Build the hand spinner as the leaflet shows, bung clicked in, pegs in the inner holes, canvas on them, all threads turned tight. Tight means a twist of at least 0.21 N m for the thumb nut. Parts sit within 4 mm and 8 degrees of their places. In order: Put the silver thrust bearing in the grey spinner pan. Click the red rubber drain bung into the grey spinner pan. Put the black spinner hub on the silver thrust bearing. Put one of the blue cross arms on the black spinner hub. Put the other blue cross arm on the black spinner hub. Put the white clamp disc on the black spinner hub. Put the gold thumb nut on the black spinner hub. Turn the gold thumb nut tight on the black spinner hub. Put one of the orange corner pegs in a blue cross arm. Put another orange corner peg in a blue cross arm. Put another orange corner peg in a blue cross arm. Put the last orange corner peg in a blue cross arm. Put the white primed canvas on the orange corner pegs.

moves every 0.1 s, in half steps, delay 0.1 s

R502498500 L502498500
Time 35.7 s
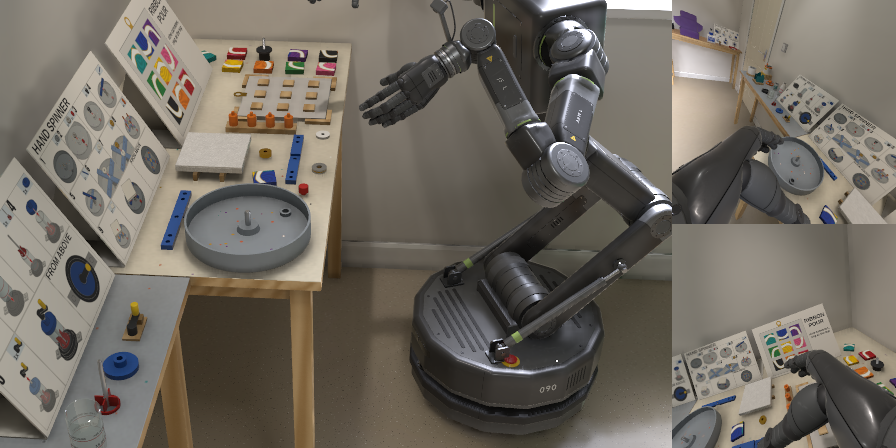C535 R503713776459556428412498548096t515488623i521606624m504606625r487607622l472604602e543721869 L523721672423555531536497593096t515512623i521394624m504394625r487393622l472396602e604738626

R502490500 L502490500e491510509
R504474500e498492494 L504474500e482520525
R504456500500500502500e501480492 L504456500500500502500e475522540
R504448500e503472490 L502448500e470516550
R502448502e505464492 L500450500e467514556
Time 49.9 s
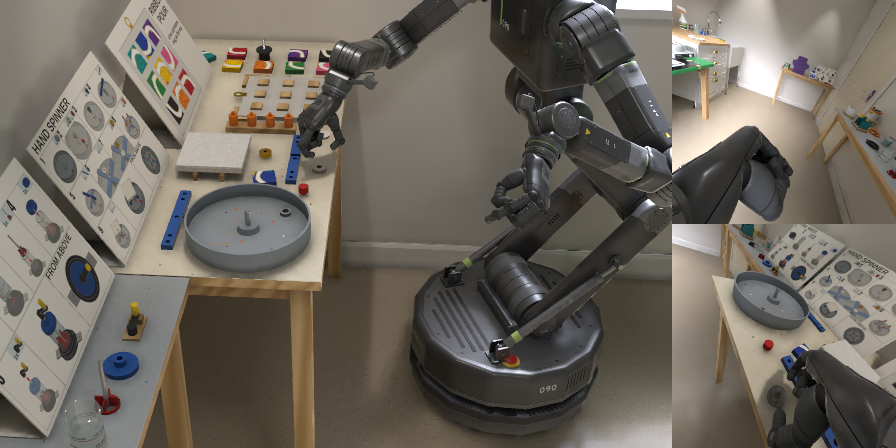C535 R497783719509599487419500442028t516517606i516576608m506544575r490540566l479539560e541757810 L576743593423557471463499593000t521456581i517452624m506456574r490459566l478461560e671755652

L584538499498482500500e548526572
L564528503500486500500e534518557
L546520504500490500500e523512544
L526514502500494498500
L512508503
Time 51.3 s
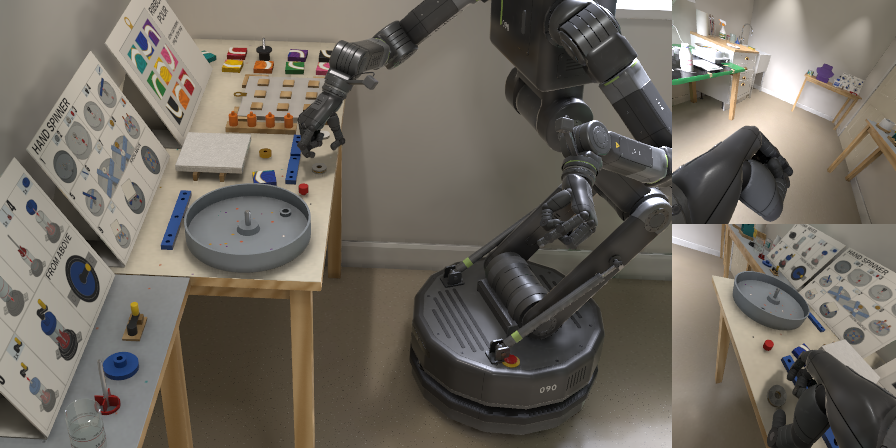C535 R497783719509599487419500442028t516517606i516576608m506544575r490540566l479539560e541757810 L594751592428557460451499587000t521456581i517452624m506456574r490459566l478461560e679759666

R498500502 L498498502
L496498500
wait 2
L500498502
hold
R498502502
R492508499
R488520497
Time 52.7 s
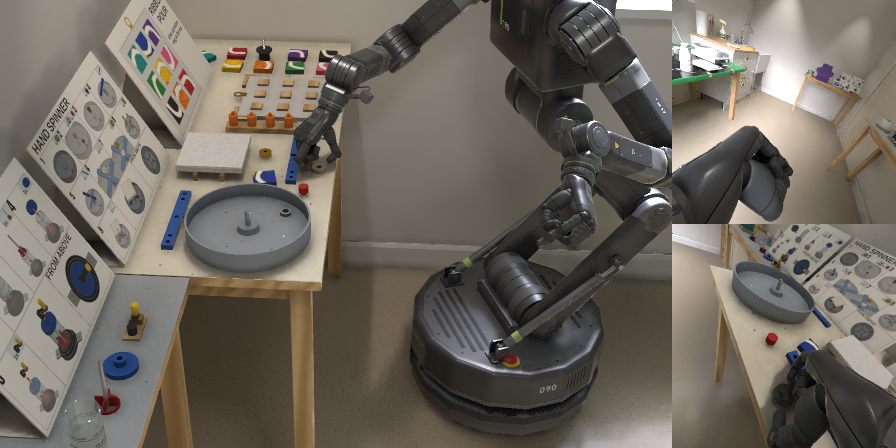C535 R495791718509599487419500442028t516517606i516577608m506544575r490540566l479539560e542759809 L594751592428557460451499587000t521456581i517452624m506456574r490459566l478461560e679759666

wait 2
R498500502
R498502502
R498504502
R500506502
R500506502
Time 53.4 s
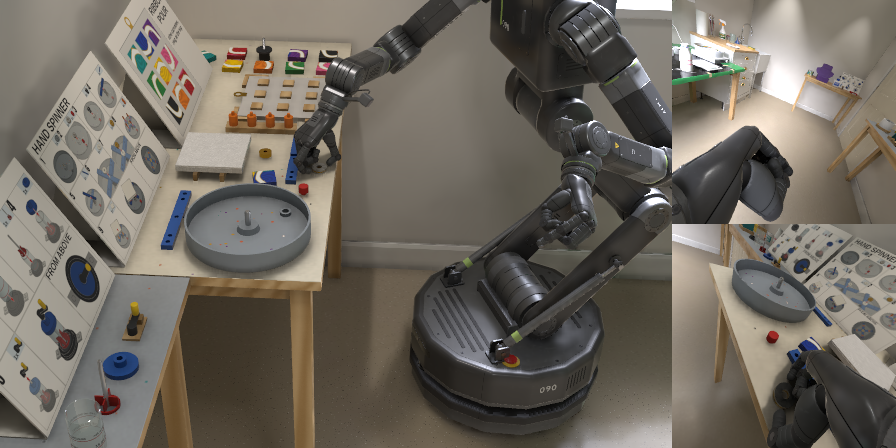C535 R494793718509599487419500442028t516517606i516577608m506544575r490540566l479539560e543759809 L594751592428557460451500587000t521456581i517452624m506456574r490459566l478461560e679759666

R500506500
R500500502
hold
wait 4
R498500500t501502500i501497500
Rt501508500i501491500
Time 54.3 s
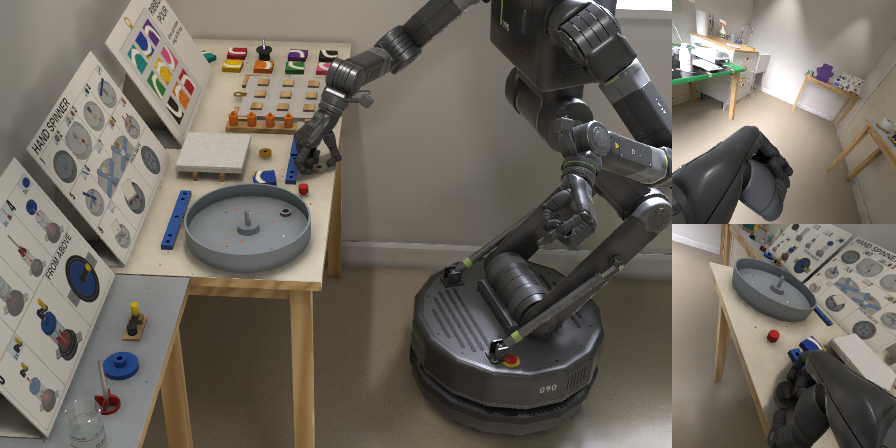C535 R495793718509599487419500442028t516517606i516576608m506544575r490540566l479539560e543760809 L594751592428557460451499587000t521456581i517452624m506456574r490459566l478461560e679759666

R498498500t501506500i500499499
Rt500503499i500498499m500500498r500500499l500500499
Rt500504499i500496499m500500497r500500497l501500497
Rt500504499i501494499m500500497
Rt501504499i501495499m500500497r500500497l501501497
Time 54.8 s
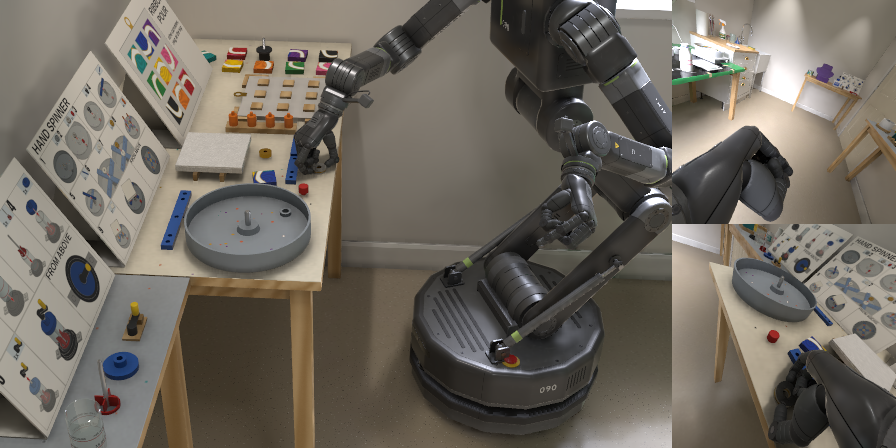C535 R494793718509599487419500442018t516524606i517571607m506544573r490540565l479539558e543760809 L594751592428557460451499587000t521456581i517452624m506456574r490459566l478461560e679759666

Rt501505499i501495499m500500497r500500497
Rm500500497r500500497l500500498
R498500502i500494498m500500497r500500497l500500498
R498502502t500506498i501494498m500500497r500500497l500500498
Rm500500497l500501498
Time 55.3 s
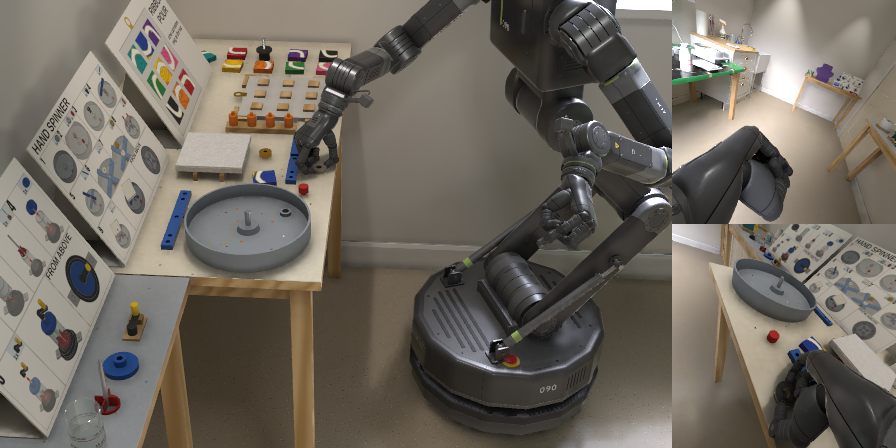C535 R494793718509599487419500442016t517525606i517569607m506544568r491540560l479540554e543760809 L594751592428557460451500587000t521456581i517452624m506456574r490459566l478461560e679759666

Ri501494498m500500497r499501498l500501498
hold
Rm500501498r500501499l500501499
hold
Rr500501499l500501499
hold
R500496502
R500490502r500501499
R494478504
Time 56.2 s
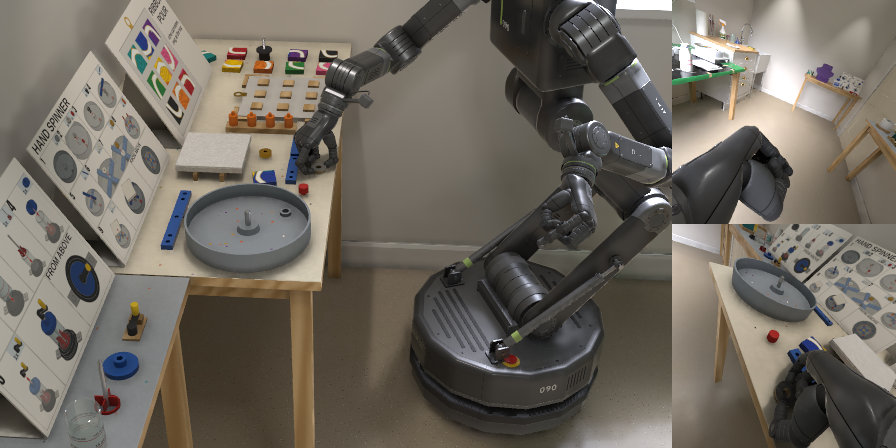C535 R494793718509599487419500442017t517525606i517569607m506545563r490542556l478542551e543760809 L594751592428557460451500587000t521456581i517452624m506456574r490459566l478461560e679759666

R485466507
R475452514
R462440523500498500500
R456436527
R458438525500498500500
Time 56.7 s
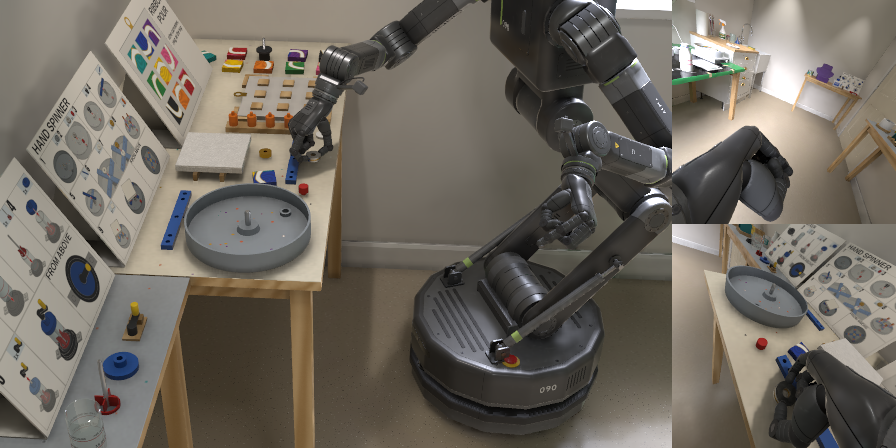C535 R490784720509599487419500442017t517525606i517569607m506545563r490542556l478542551e539756809 L594751592428557460451499587000t521456581i517452624m506456574r490459566l478461560e679759666

R466450519
R477464514500498500500
R487480509
hold
hold
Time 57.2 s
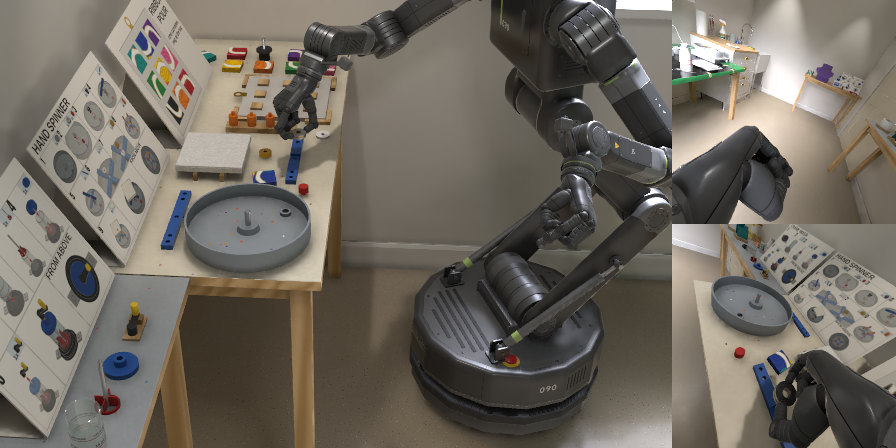C535 R483773724509599487420500440017t517525606i517569607m506545563r490542556l478542551e535750810 L594751592428557460451500587000t521456581i517452624m506456574r490459566l478461560e679759666

hold
B501501500
B505506503
B512515507
B521526512
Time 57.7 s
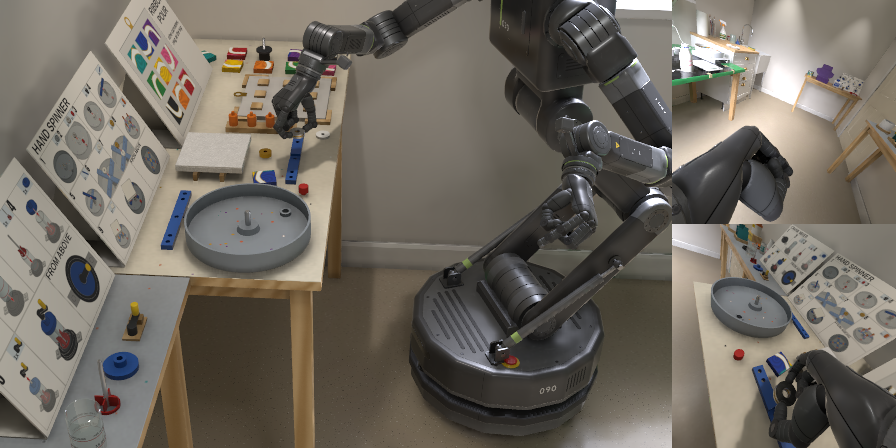C535 R482773722509599487420500440017t517525606i517569607m506545563r490542556l478542551e534750809 L594751591428557460451500587000t521456581i517452624m506456574r490459566l478461560e678759665

B529536517
B534543520
B537547522
B538548522
B537547522
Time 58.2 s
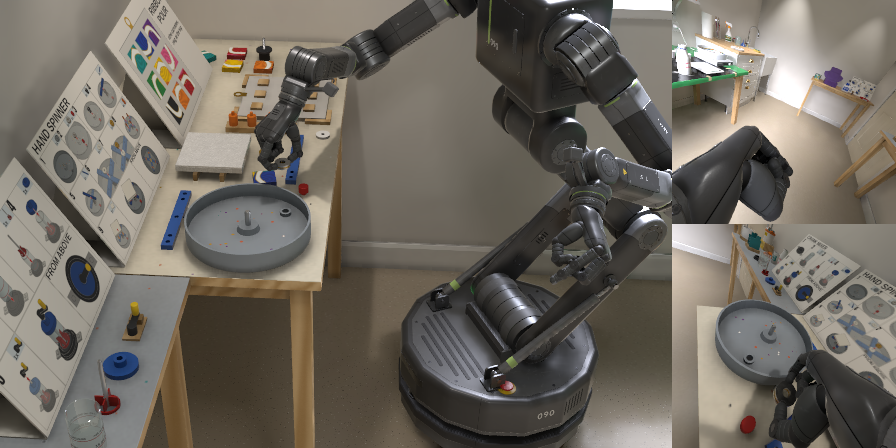C535 R474773682510599488425500434017t517525606i517569607m506545563r490542556l478542551e519750773 L596752559432557454444499583000t521456581i517452624m506456574r490459566l478461560e674759641

B533542520
B528535517
B521526512
B512516507
hold
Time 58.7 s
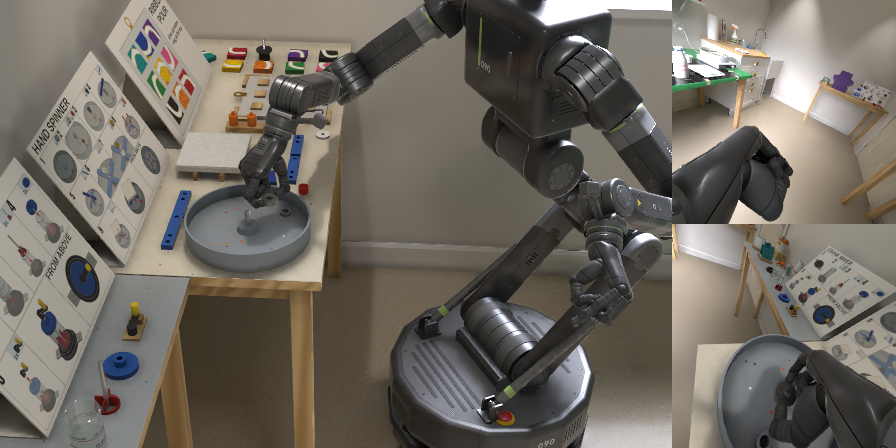C535 R470774654511599489429500430017t517525606i517569607m506545563r490542556l478542551e510750748 L598752538434557451440499580000t521456581i517452624m506456574r490459566l478461560e673759624

hold
hold
hold
hold
hold
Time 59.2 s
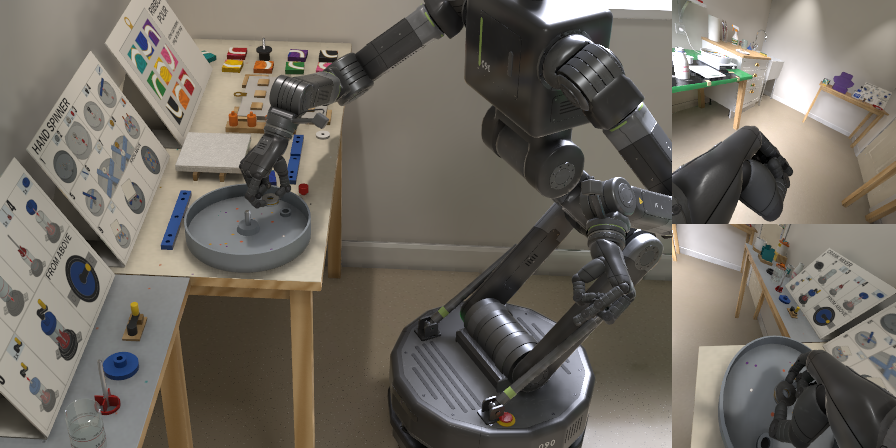C535 R471773655511599489429500430017t517525606i517569607m506545563r490542556l478542551e510750747 L599751539434557451440500580000t521456581i517452624m506456574r490459566l478461560e673759624

hold
hold
hold
hold
hold
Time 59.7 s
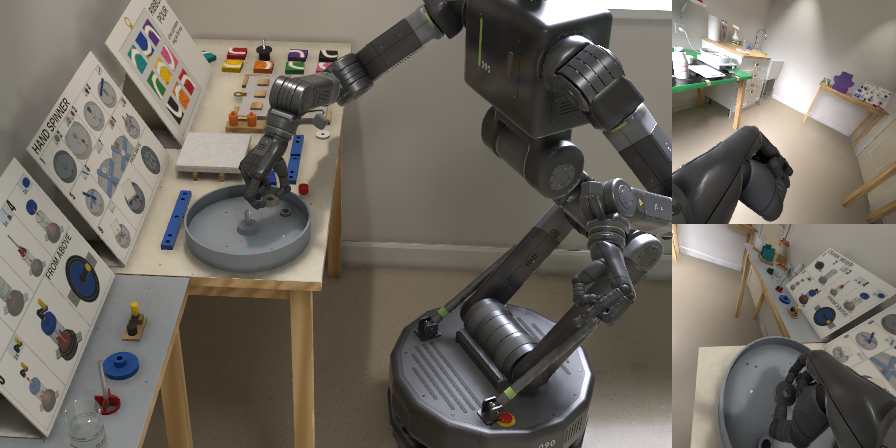C535 R470773655511599489429500430017t517525606i517569607m506545563r490542556l478542551e510750747 L599751539434557451440500580000t521456581i517452624m506456574r490459566l478461560e673759624

R490498503
R479498508
R461498515500498500500
R448500520
R446502520500498500500
R457506517500498500500
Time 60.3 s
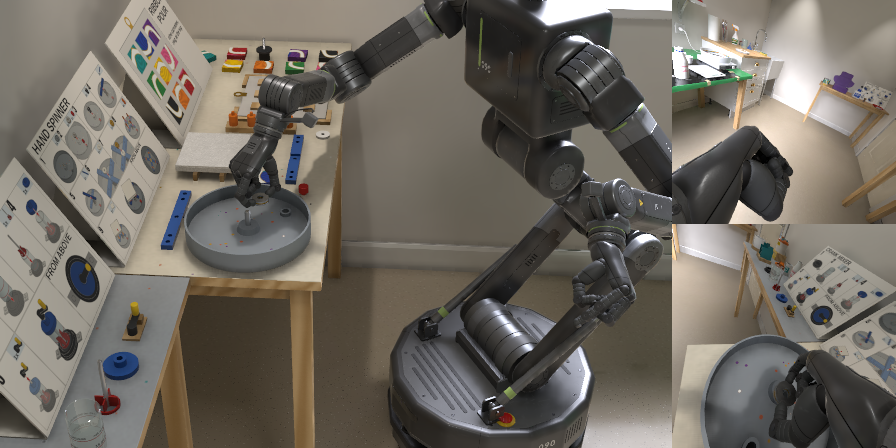C535 R462773657511599489429500429017t517525606i517569607m506545563r490542556l478542551e508747747 L599751539434557451440500580000t521456581i517452624m506456574r490459566l478461560e673759624

R473508512
R488504505
hold
hold
hold
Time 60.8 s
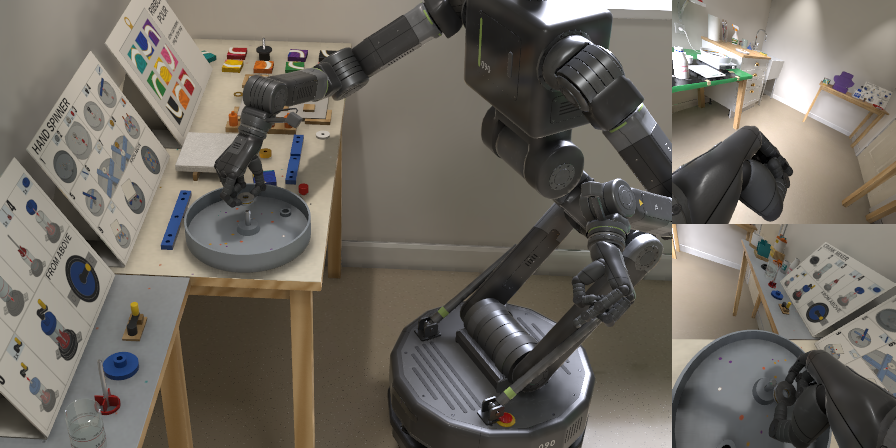C535 R458775659511599489430500429017t517525606i517569607m506545563r490542556l478542551e508746747 L599751539434557451440499580000t521456581i517452624m506456574r490459566l478461560e673759624

R500500502
hold
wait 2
R500498496
R501498488
R504498478
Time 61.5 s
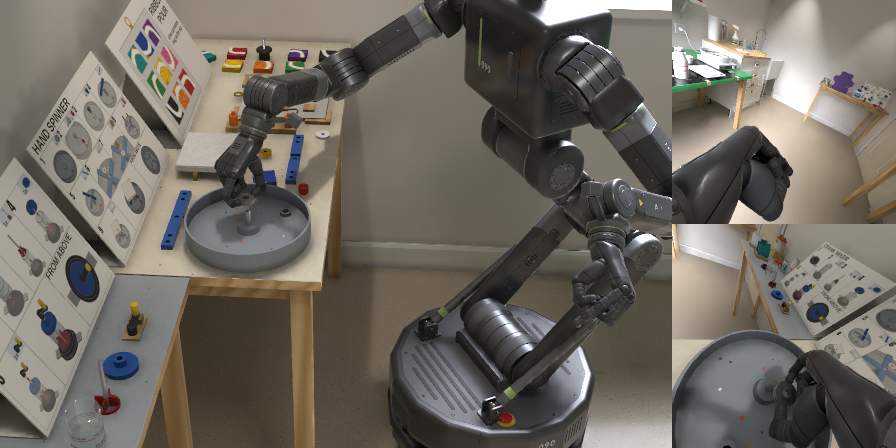C535 R458775658511599489430500429017t517525606i517569607m506545563r490542556l478542551e508746747 L599751539434557451440500580000t521456581i517452624m506456574r490459566l478461560e673759624

R504500472
R504504476
R503506486498498500500
R500506496
hold
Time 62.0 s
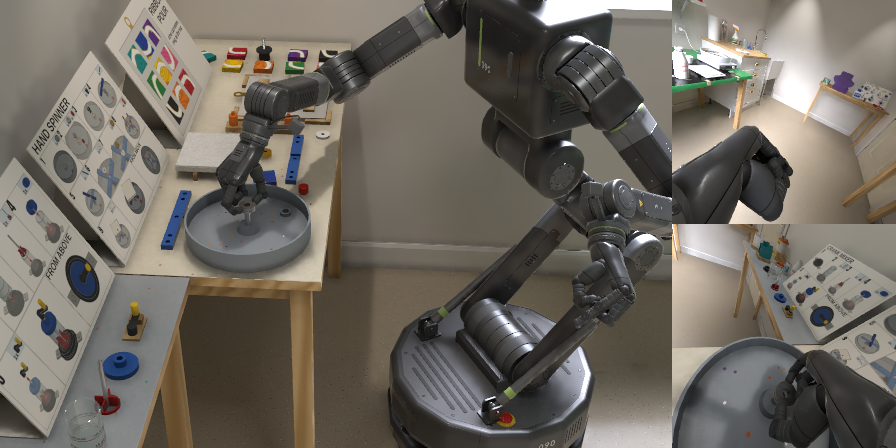C535 R459776653511599489430500428017t517525606i517569607m506545563r490542556l478542551e508746742 L599752539434557451440499580000t521456581i517452624m506456574r490459566l478461560e673759624

hold
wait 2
R500500502
R500506502
R500510502
R500510502
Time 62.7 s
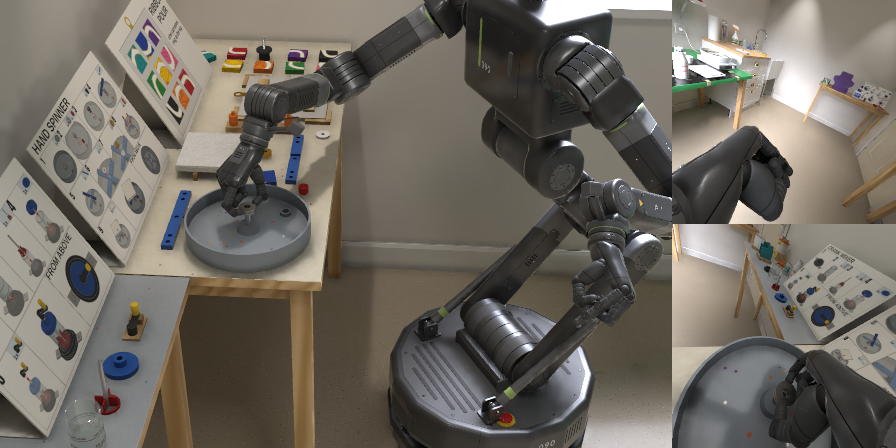C535 R459777653511599489430500428017t517525606i517569607m506545563r490542556l478542551e509746742 L599751539434557451440500580000t521456581i517452624m506456574r490459566l478461560e673759624

R498508502
R498510502
R500510502
R500510502
R500510502
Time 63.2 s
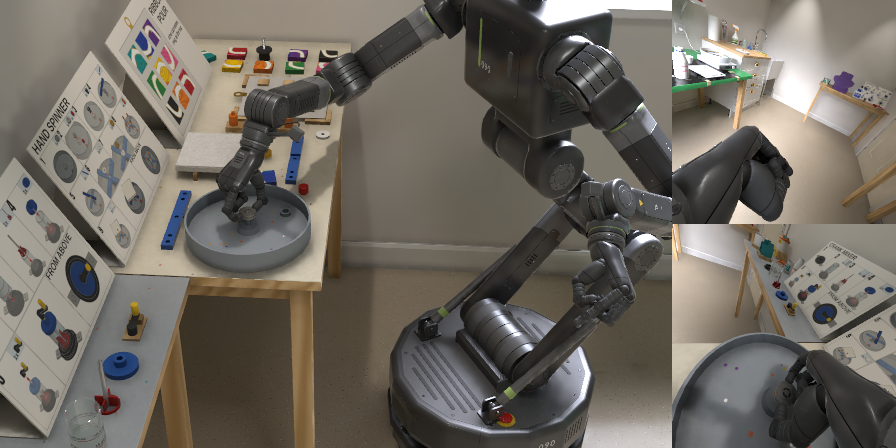C535 R459780653511599489430500428017t517525606i517569607m506545563r490542556l478542551e509747742 L599751539434557451440500580000t521456581i517452624m506456574r490459566l478461560e673759624

R500510502502502500500
R500510502
R500510502500500500500
R500510502
R500510502
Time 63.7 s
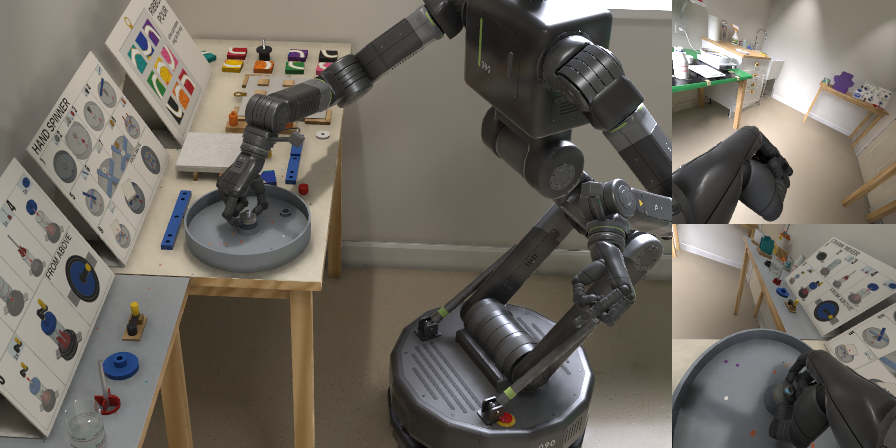C535 R459783653511599489430500428017t517525606i517569607m506545563r490542556l478542551e510748742 L599751539434557451440500580000t521456581i517452624m506456574r490459566l478461560e673759624

R500510502
R500510500
R500506502
R500502502
hold
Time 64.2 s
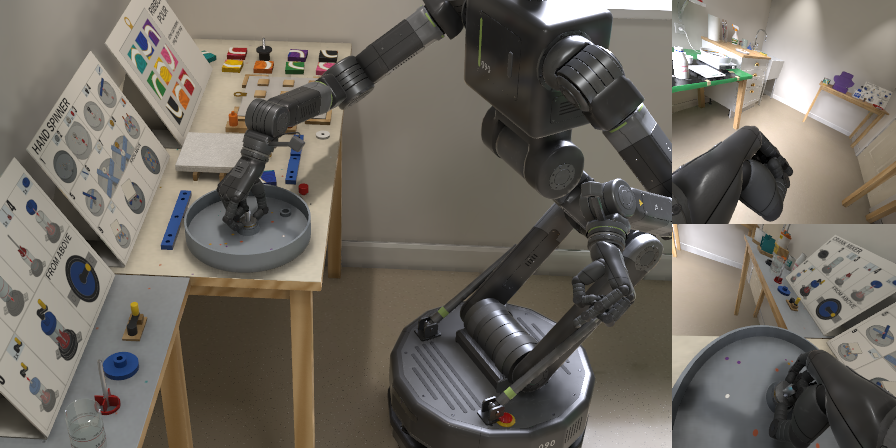C535 R459785653511599489430500428017t517525606i517569607m506545563r490542556l478542551e510749742 L599751539434557451440500580000t521456581i517452624m506456574r490459566l478461560e673759624

hold
Rt500503499i500497499
Rt501500500i500499500
Rt500499500i500501500
Rt500498500i500502500
Rt499497500i500502500
Rt499497500i500503500
Rt499495500i499504500m500499504r500500503l500498503
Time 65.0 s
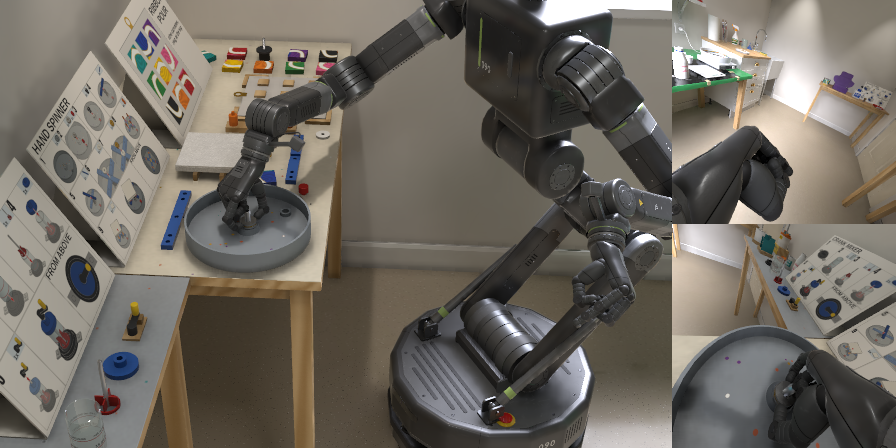C535 R459785653511599489430500428021t517523606i517572608m506545563r490542556l478542551e511749742 L599751539434557451440500580000t521456581i517452624m506456574r490459566l478461560e673759624

Rm500499507r500499503l500499503
Rm500499507r500498507l501498506
Rm500500506r500500504l500499503
Rm500500504r500500504l500500503
Rm500500503l500500502
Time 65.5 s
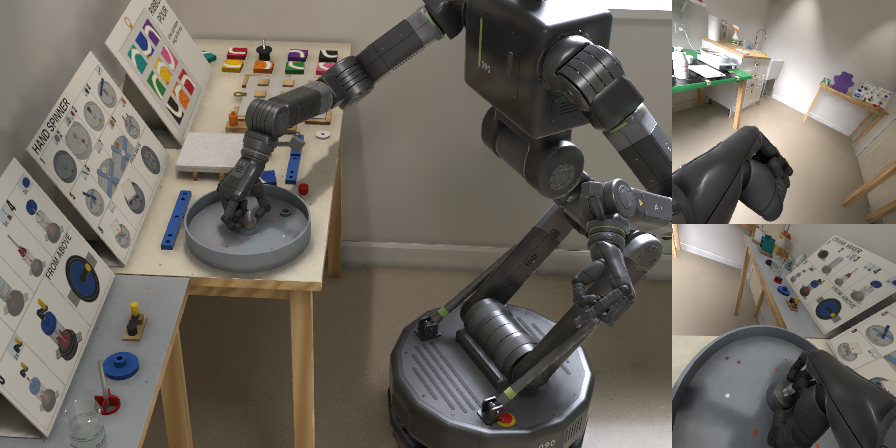C535 R459785653511599489430500428026t516518606i516575608m506543571r490541562l478540556e511749742 L599751539434557451440500580000t521456581i517452624m506456574r490459566l478461560e673759624

Rr500500502
Rm500500501r500500502
Rm500500501l501500501
Rt500498501i500503500r500499501
hold
Ri500502500l500499501
Rm500501500
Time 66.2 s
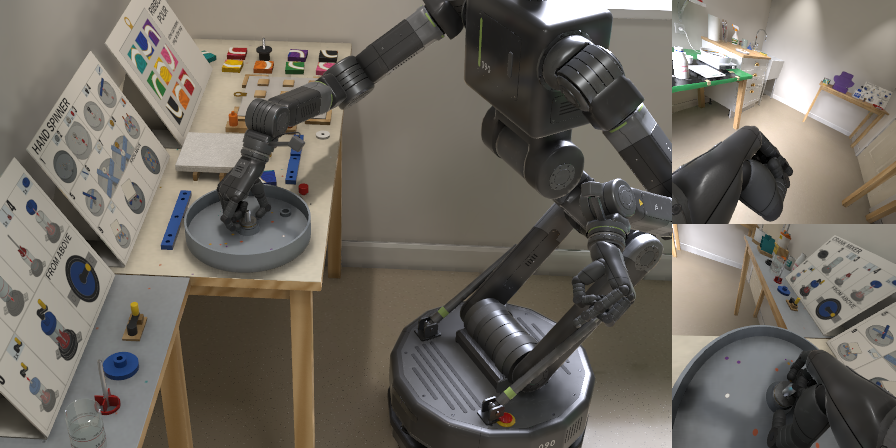C535 R459785653511599489430500428030t516516607i516578608m506544575r490540566l479539560e511749742 L599751539434557451440500580000t521456581i517452624m506456574r490459566l478461560e673759624

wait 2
R500494502
R498486502m500499500
R496476502500498500500
R496468504500494500500
R499462514500486500500
R502458524500480500500
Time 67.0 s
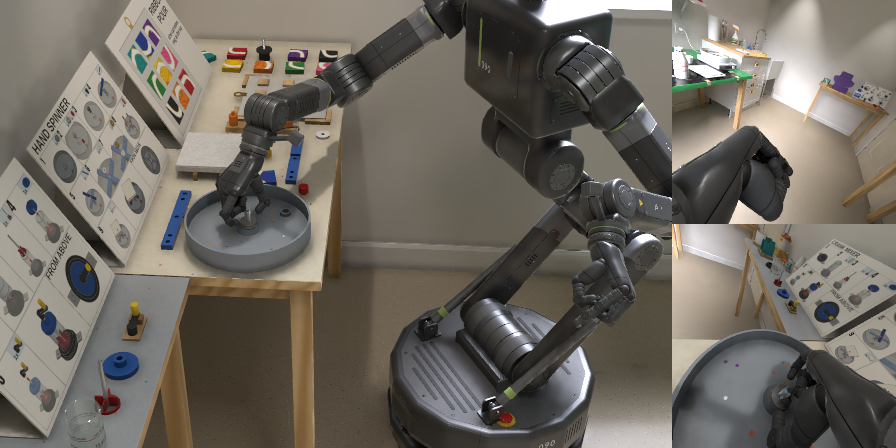C535 R459781653511599489431500427030t516516607i516578608m506543575r490540566l479539560e509747742 L599751539434557451440500580000t521456581i517452624m506456574r490459566l478461560e673759624

R513460543500474498500
R526468556500470498500
R539482567500468498500
R547494568498466498500
R545502560498470498500
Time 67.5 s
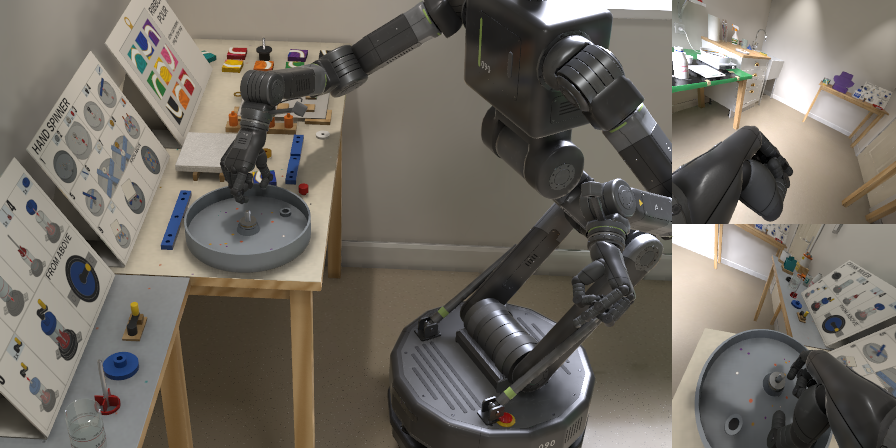C535 R464773665514599493451500413030t516516607i516578608m506543575r490540566l479539560e508747756 L599751539434557451440500580000t521456581i517452624m506456574r490459566l478461560e673759624

R538504549500474498500
R527506532500482498500
R516502521500488498500
R507502511
hold
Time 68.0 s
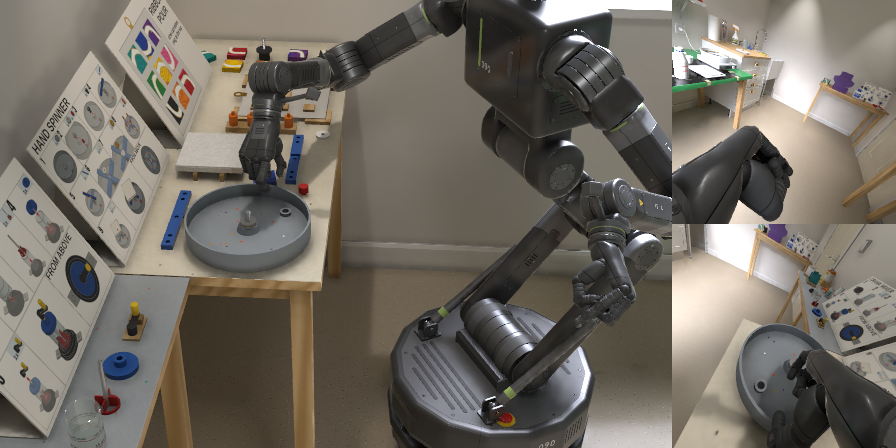C535 R472774674515599495467500406030t516516607i516578608m506543575r490540566l479539560e510749763 L599751539434557451440499580000t521456581i517452624m506456574r490459566l478461560e673759624

hold
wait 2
Rt500499501i499501502
Rt501495508i498506510
Rt502486515i499517516
Rt499478514i500521512
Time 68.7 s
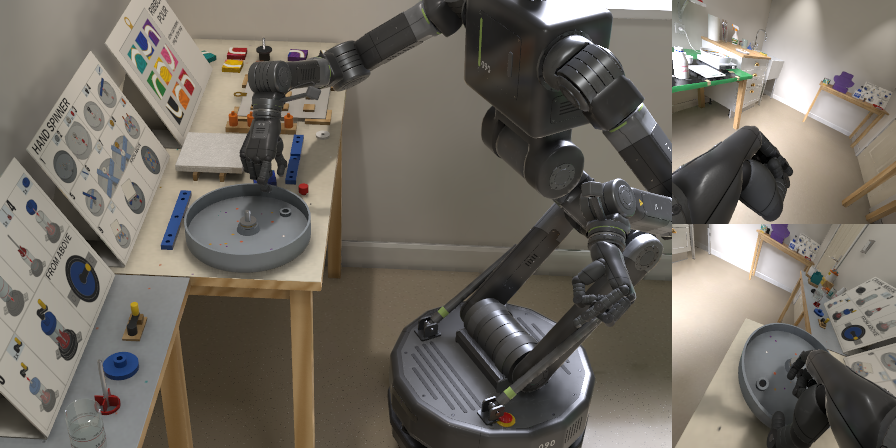C535 R472774675516599495467500406036t517513613i514583616m506543575r490540566l479539560e510749763 L599751539434557451440500580000t521456581i517452624m506456574r490459566l478461560e673759624

Rt500479507i501515505
Ri501509500
Rt499494499
hold
hold
R502496506500498500500t499505501i500495501
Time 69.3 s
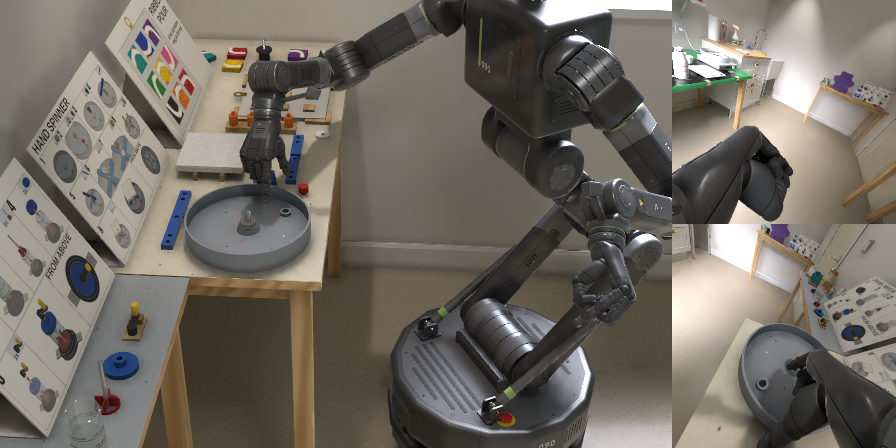C535 R472774675516599495467500406072t516488623i515606624m506543575r490540566l479539560e510749763 L599751539434557451440500580000t521456581i517452624m506456574r490459566l478461560e673759624

R505492510500494500500t500511502i500489502
R511488519500490500500t500512501i500488501
R516486527500484500500t500512500i500487500
R523486542500478500500t500510500i500488500
R528488552500472498500t500511500i500488500e502490544
